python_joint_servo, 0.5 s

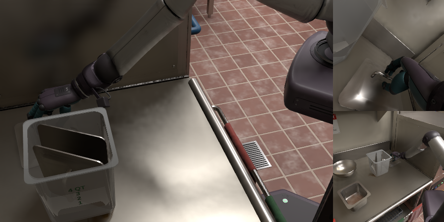R joints -30 71 -2 66 -45 -24 35, 675 429 35, 27 30 -91, 62 67 41, 25, tips 16 26 124, 24 66 125, 7 67 125, -10 40 66, -21 39 59. Torso joints 809. Camera 36 931 784, 36 -65 -68, -87 -48 0
arm.servo_j([-0.525, 1.247, -0.029, 1.147, -0.779, -0.418, 0.606])
arm.gripper.move(0.025)
arm.move_thumb(0.016, 0.026, 0.124)
arm.move_index(0.024, 0.066, 0.125)
arm.move_middle(0.007, 0.067, 0.125)
arm.move_ring(-0.010, 0.040, 0.066)
arm.move_little(-0.021, 0.039, 0.059)
torso.move(0.809)

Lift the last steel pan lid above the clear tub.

arm.servo_j([-0.526, 1.256, -0.030, 1.139, -0.774, -0.421, 0.602])
arm.gripper.move(0.011)
arm.move_thumb(0.015, 0.034, 0.124)
arm.move_index(0.024, 0.058, 0.125)
arm.move_middle(0.007, 0.059, 0.125)
arm.move_ring(-0.010, 0.041, 0.065)
